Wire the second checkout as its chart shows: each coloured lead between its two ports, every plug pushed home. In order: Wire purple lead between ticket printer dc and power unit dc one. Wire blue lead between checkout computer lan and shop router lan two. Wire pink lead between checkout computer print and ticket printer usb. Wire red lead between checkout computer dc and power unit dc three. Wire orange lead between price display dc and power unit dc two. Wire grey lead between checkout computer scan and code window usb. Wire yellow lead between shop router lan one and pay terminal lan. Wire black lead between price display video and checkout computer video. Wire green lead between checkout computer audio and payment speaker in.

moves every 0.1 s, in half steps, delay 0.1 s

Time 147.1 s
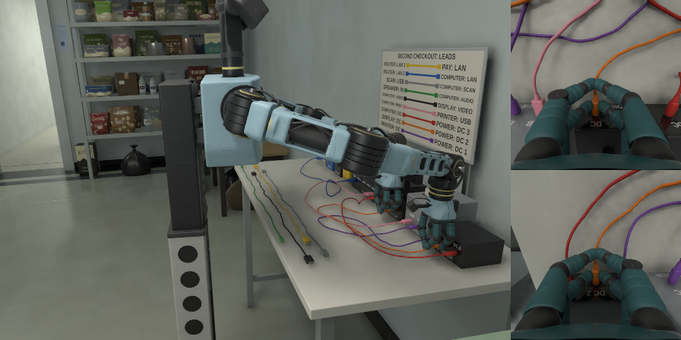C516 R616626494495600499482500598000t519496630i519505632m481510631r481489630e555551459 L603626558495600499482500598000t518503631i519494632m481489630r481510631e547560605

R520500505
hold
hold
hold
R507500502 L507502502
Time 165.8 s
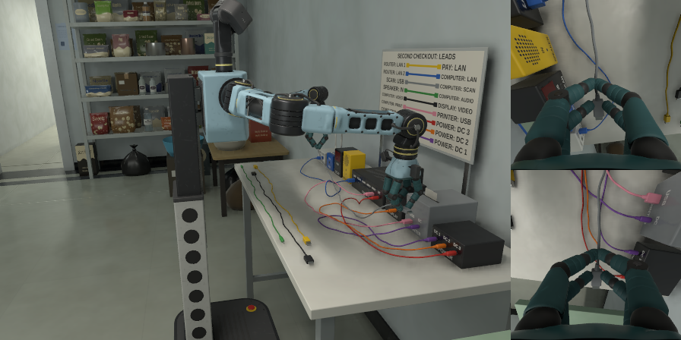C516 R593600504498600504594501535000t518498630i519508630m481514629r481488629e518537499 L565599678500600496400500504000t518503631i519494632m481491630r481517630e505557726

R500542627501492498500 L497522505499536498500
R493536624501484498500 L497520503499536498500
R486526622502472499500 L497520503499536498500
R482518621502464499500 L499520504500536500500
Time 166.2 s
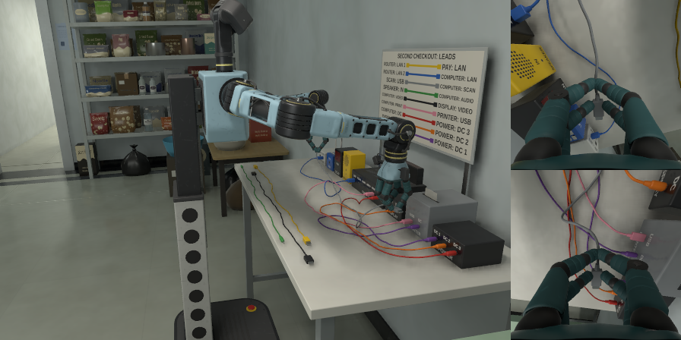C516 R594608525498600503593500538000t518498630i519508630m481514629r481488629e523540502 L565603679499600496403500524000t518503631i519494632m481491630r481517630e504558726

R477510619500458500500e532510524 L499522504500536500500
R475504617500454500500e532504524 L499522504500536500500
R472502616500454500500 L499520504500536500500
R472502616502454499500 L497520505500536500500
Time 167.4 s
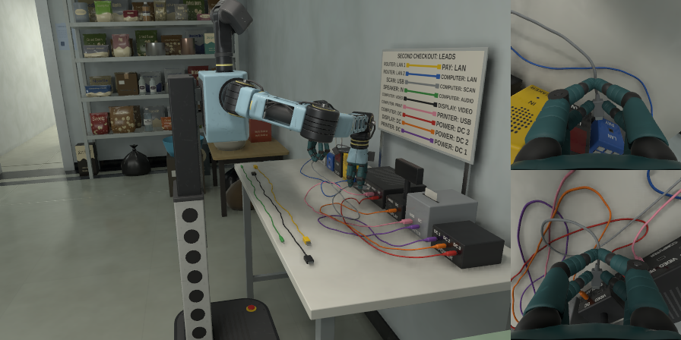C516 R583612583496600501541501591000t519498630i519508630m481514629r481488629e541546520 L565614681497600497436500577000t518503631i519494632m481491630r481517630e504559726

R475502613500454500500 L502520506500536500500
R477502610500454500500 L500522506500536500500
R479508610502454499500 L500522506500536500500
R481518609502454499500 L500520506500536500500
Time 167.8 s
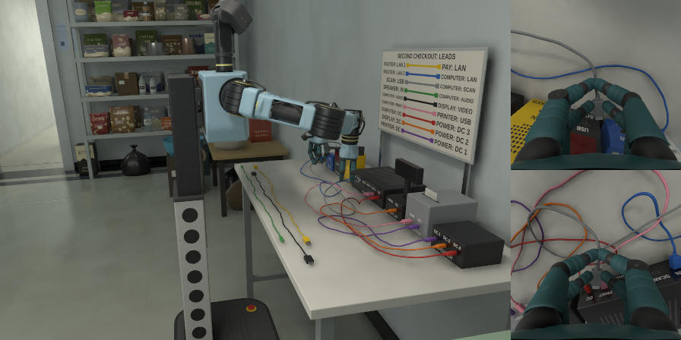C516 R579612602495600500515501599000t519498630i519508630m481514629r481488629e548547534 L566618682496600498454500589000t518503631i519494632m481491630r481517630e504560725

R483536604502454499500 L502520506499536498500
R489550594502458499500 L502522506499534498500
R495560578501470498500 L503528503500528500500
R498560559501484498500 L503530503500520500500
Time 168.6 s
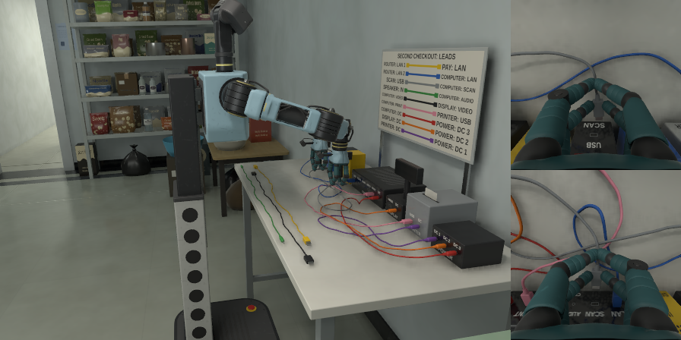C516 R577625628496600499481501598000t519498630i519508630m481514629r481488629e551554559 L567626683495600498481501598000t518503631i519494632m481491630r481517630e504561724

hold
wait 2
L499498498
R498502494 L501498498
R500502494 L501498496
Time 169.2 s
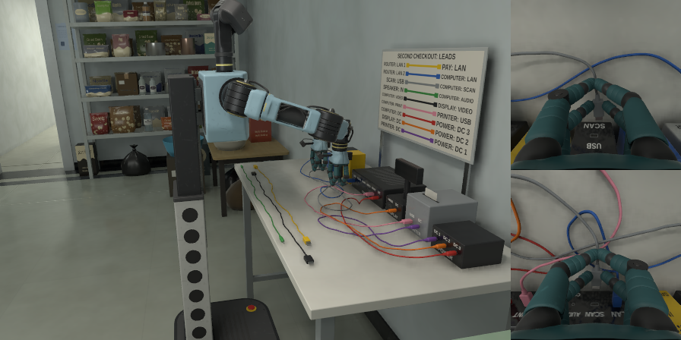C516 R577625628496600499482500598000t519498630i519508630m481514629r481488629e551555558 L567626683495600499481501598000t518503631i519494632m481491630r481517630e504561724

hold
hold
hold
R519498501500498500500e502492516 L519500501502506499500
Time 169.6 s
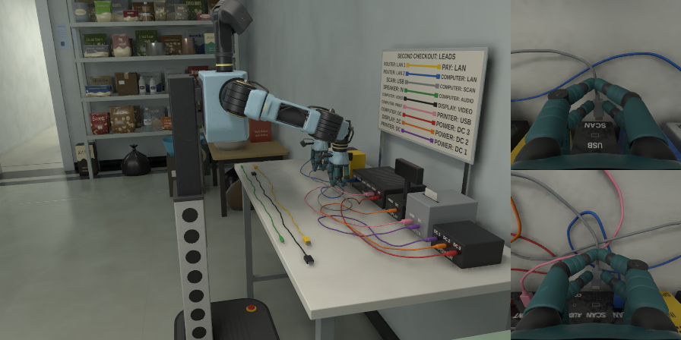C516 R578626627496600499482500598000t519498630i519508630m481514629r481488629e551555558 L567626683495600499481501598000t518503631i519494632m481491630r481517630e505562723

R540498503500494500500 L538500504502512499500
R552498506500492500500 L549498503500514500500
R547500506 L544498502500514500500
R535500505 L534498501
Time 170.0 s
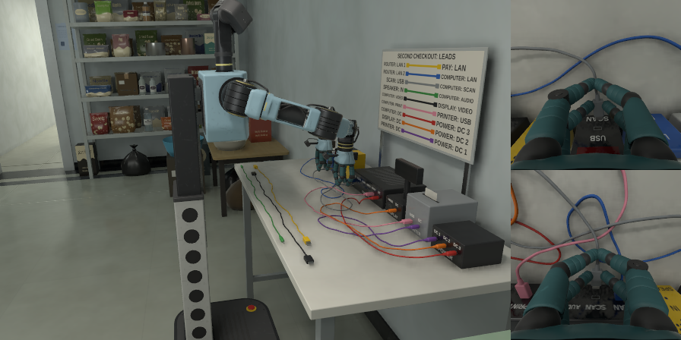C516 R584626628495600499479500598000t519498630i519508630m481514629r481488629e552554561 L573626684495600499487500599000t518503631i519494632m481491630r481517630e508561721

R523498502501498498500 L523498502
R517498501 L517498501
R515498500 L515498502
hold
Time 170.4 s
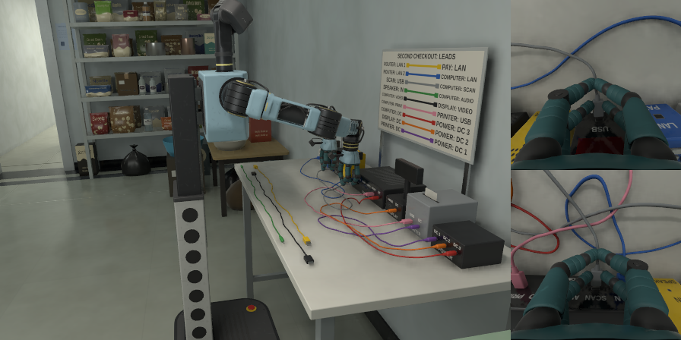C516 R588626629496600499477500597000t519498630i519508630m481514629r481488629e552553565 L577626684495600499490500600000t518503631i519494632m481491630r481517630e511561717

R506498500500500500500
hold
hold
hold
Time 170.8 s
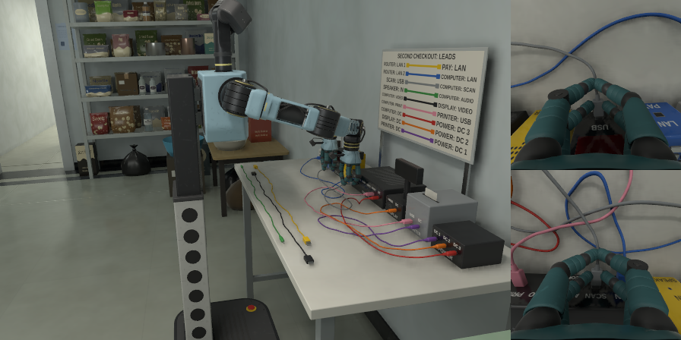C516 R589626629495600499477500597000t519498629i519508630m481514629r481488629e551553566 L578626684495600499490500600000t518503631i519494632m481491630r481517630e512561716

R508500500 L511498501
R515500502 L515498502
R519502503 L521496502
R521502502 L524498504
R523502502 L526498503
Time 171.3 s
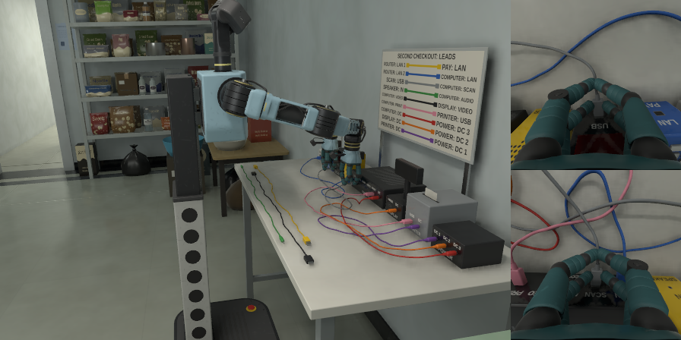C516 R589625629495600499477500597000t519499629i519508630m481514629r481488629e551553568 L579626684495600499490500600000t518503631i519494632m481491630r481517630e513561715

R524502504 L526500503
L519500503
hold
Rr500539470
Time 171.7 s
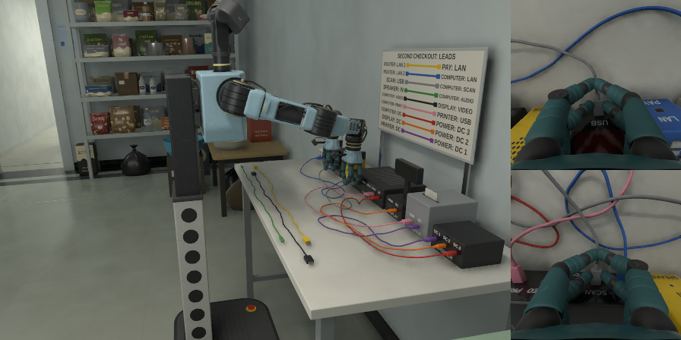C516 R591626629495600499477500597000t519498629i519508630m481514629r481488629e551554570 L580626685494600499490500599000t518503631i519494632m481491630r481517630e514560714

R517502501
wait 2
R504502501 L506500500
R495502497 L498500499
R493502498 L495500497
hold
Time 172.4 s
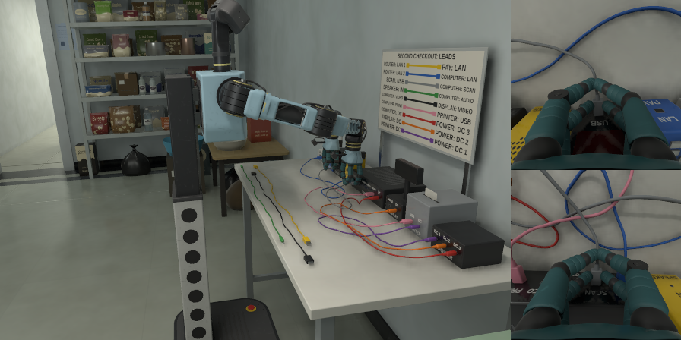C516 R590626629496600499477500597000t519498629i519508630m481514629r481488629e551554569 L580626685495600499490500600000t518503631i519494632m481491630r481517630e514561715

hold
L498498499499502498500
hold
hold
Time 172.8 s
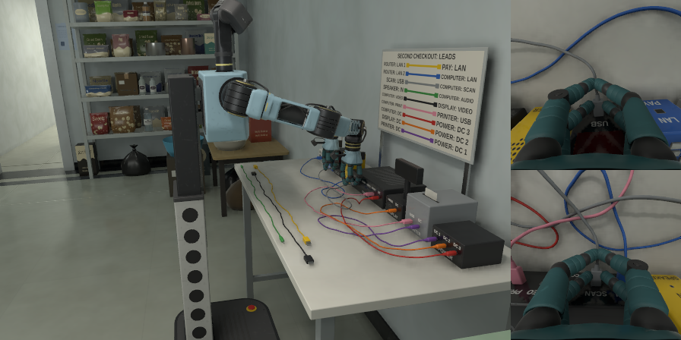C516 R590626629496600499477500597000t519498629i519508630m481514629r481488629e551554567 L580626685495600499490500600000t518503631i519494632m481491630r481517630e513561716

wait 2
Rt500527480i500460466r500539471 L499498498t500470478i500544460m500540468
R498498499t500517488i500469478m500469482r500530482 Lt500480486i500534474m500530479r500468481
Rt500496498i500493495m500490496r500509496 L501496498t500502496i500507492m500507495r500488495
R498496499t500481501i500513500m500507501r500491501 Lt500518500i500486499m500489501r500504501
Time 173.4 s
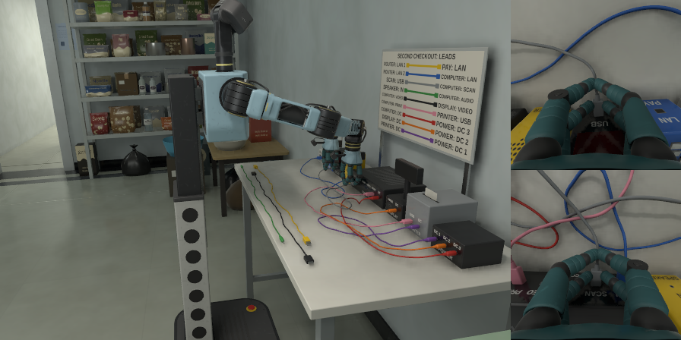C516 R590626629496600499477500597000t519498629i519508630m481514629r481488629e551554567 L580626685495600499491500600000t518503631i519494632m481491630r481517630e512561716

Rt500478502i500517501m500509502r500489502 L499494498t500520500i500481499m500486501r500506501
R497490497i500520502m500511502r500488502 L499488498t500517502i500478501m500485501r500507501
R490466494t500492501i500510501m500507501r500493501 L491466496t500507501i500488501m500491501r500506501
R479440493t500499500m500502500r500498500 L479440498i500496500m500497500r500502500e496476522
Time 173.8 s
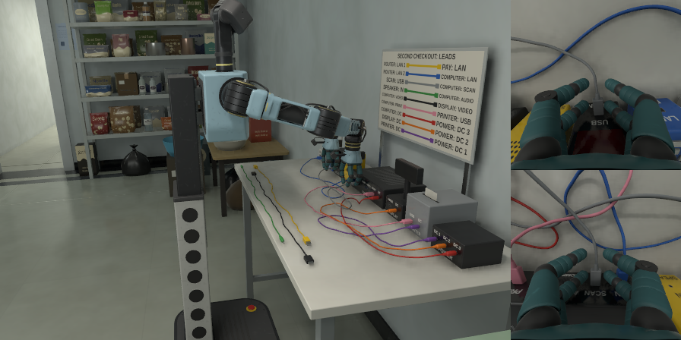C516 R590625629496600499477500597026t519478631i519520630m481521631r481479631e551553567 L580625685495600499491500600026t518522631i519480630m481479631r481522631e513560716

R453418488i500499501e512464455 L453418494i500501500m500501500e480470541
R428410481 L426412494501498502500r500499500
R405422464500506500500i500499500 L410426492501486502500
R397442450498514501500 L405446495501472502500
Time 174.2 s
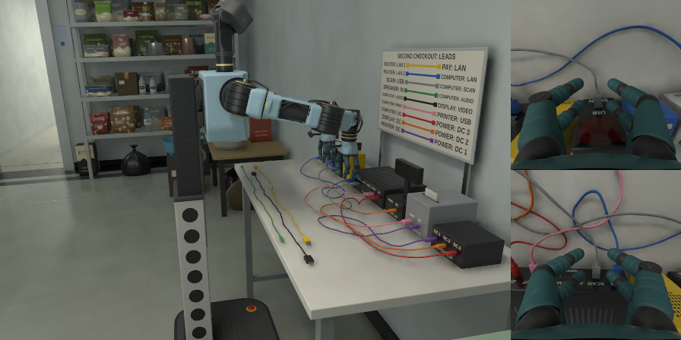C516 R584614628497600499478500597031t519477631i519523631m481524631r481476631e553549559 L574614684496600500491500600031t518524631i519476631m481476631r481524631e509556722

R408466430499526502500 L410468504501460502500
R428484414499536502500 L415482515501456502500
R446498403499544504500 L423494528499452502500
R459504397499548502500e466498400 L427500537499452502500
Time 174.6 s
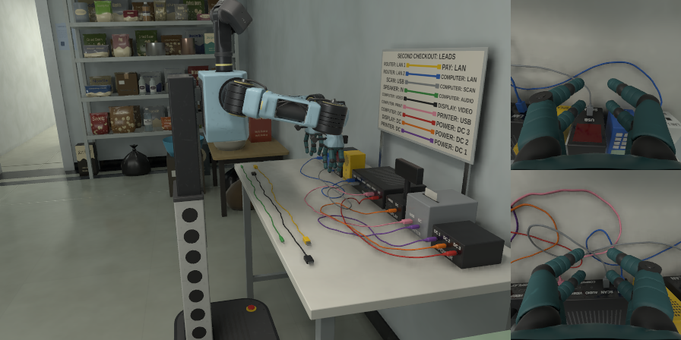C516 R569607618497600500489500599030t519477631i519523631m481523631r481476631e552547544 L559607685497600499472500596031t518523631i519476631m481477631r481523631e500554731

R462506394499550502500e459492399 L431504544499450502500
R464508394499550502500 L432506548501452502500
R466508393499550502500 L435506549501452502500
R468508393499550502500 L437508549501452502500
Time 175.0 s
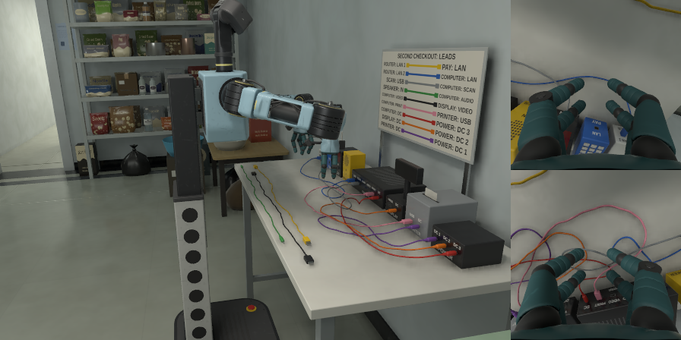C516 R563607601497600501517500599030t519477631i519523631m481523631r481476631e545546527 L548607691497600498447500585031t518523631i519476631m481477631r481523631e488552737

R468508393499550502500 L437508549499450502500
R468508393501550502500 L437506551499450502500
R468508393501550502500 L438506553501452502500
R470508392498550501500 L438506553501452502500
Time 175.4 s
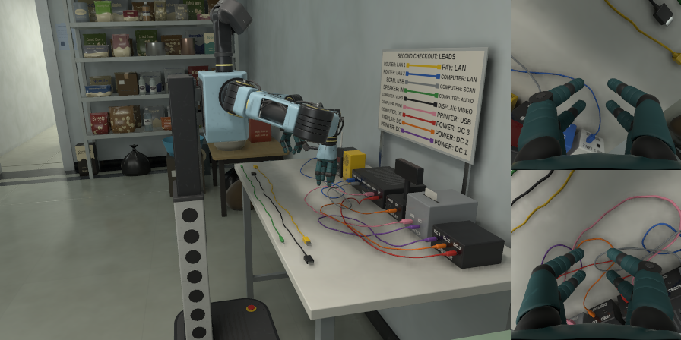C516 R558609584497600502544500590030t519477631i519523631m481523631r481476631e534544511 L538609700497600497425500566031t518523631i519476631m481477631r481523631e475547742

R470506394498548501500 L439508550500452500500
R472508394498548501500 L440508552500452500500
R472506394498548501500 L440508552500452500500
R472508394498550501500 L438506555501452502500
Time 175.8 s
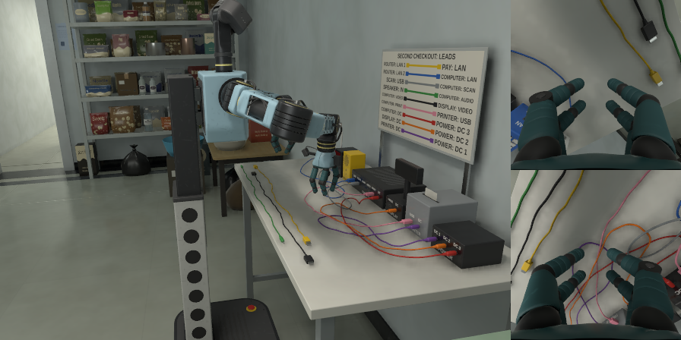C516 R553610566497600503568499574030t519477631i519523631m481523631r481476631e518540499 L528610708498600496410500543031t518523631i519476631m481477631r481523631e462538744

R472506392500550500500 L440506554500452500500
R472508392500548500500 L440506554500452500500
R472506392500548500500 L440506554500452500500
R472506392498548501500e408466490 L439506556500452500500e447452480
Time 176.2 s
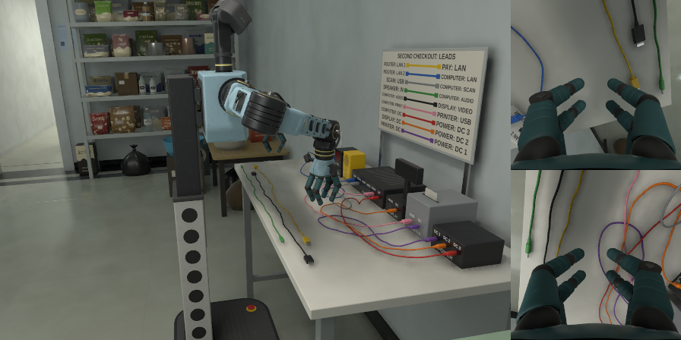C516 R549612548498600504586500552030t519477631i519523631m481523631r481476631e500533492 L518611717499600495401500517031t518523631i519476631m481477631r481523631e451527743

R474506391498548501500 L439508558501452502500
R475508397500546500500 L443506555500454500500
R482506426500534500500 L459504538500468500500
R489502460
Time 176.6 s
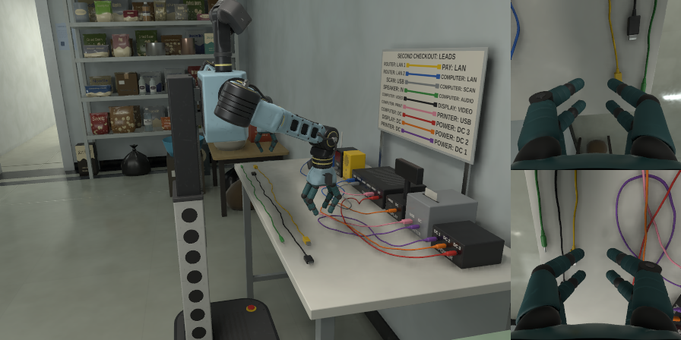C516 R545613530499600504596500526030t519477631i519523631m481523631r481476631e485527491 L508613727500600495401500489031t518523631i519476631m481477631r481523631e443519739

L491500507501494502500
hold
R500500500
hold
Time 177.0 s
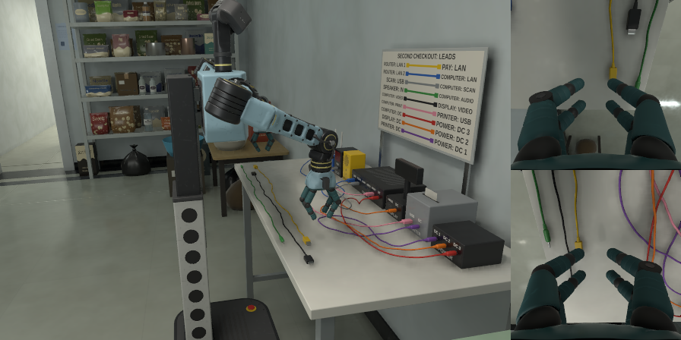C516 R543613525499600504598500518030t519477631i519523631m481523631r481476631e482526491 L506613729500600495402500481031t518523631i519476631m481477631r481523631e441517738

hold
hold
R498500501
R499500502
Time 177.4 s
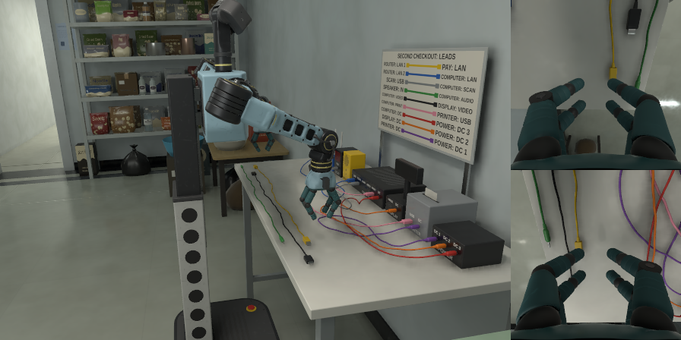C516 R543613525499600504598500518030t519477631i519523631m481523631r481476631e482526491 L506613729500600495402499481031t518523631i519476631m481477631r481523631e441517738

hold
hold
hold
B499500500
B491500499
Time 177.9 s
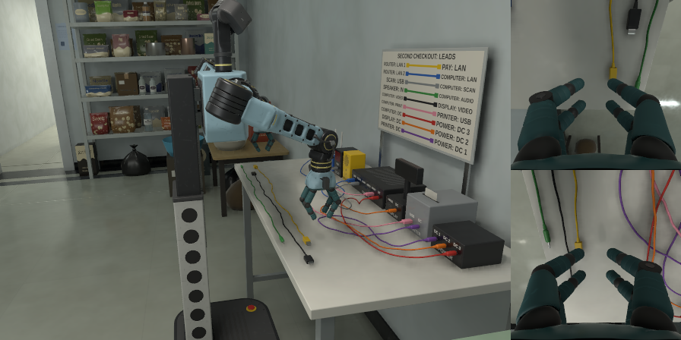C516 R543613525499600504598500518030t519477631i519523631m481523631r481476631e482526491 L506613729500600495402499481031t518523631i519476631m481477631r481523631e441517738

B480500499
R493498498500500500500 B472500499
L489496497501500498500 B476500499
hold
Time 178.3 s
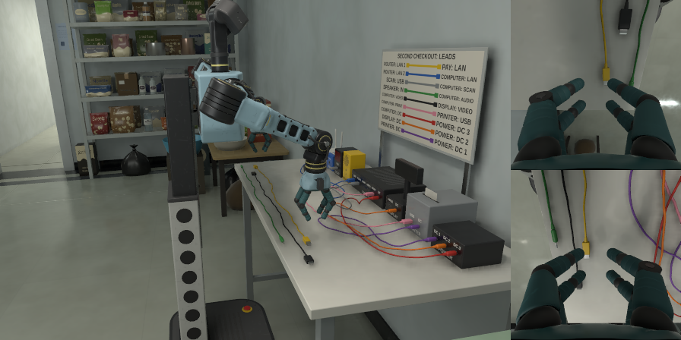C516 R537613524499600504598500518030t519477631i519523631m481523631r481476631e475525490 L500613728500600495402499482031t518523631i519476631m481477631r481523631e434517737

hold
L518506503
hold
hold
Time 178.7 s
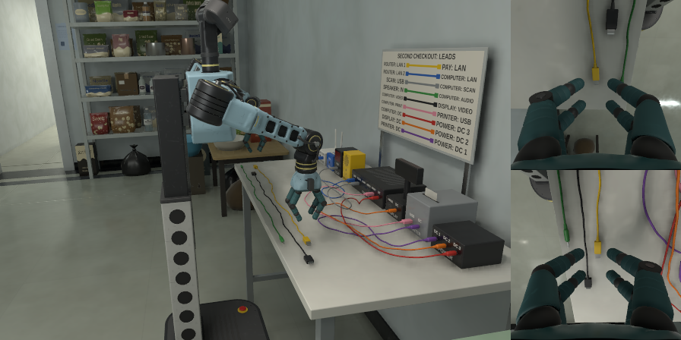C516 R534613523499600504598500518030t519477631i519523631m481523631r481476631e473526489 L497613727501600496402500482031t518523631i519476631m481477631r481523631e432518737

hold
hold
hold
hold
